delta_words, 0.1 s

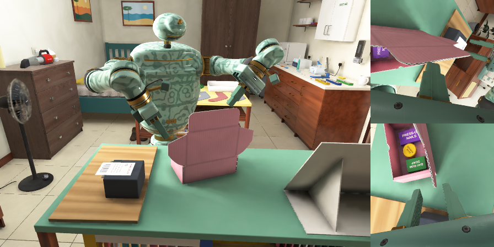R -66 303 679, 46 87 21, 36 3 -93, 34. L 161 230 769, -60 77 -22, -72 -64 -27, 0. Base. Camera 1325, 1 37 93, 100 -1 0

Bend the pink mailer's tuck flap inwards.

R tipaway 0 L down 5 B500500500
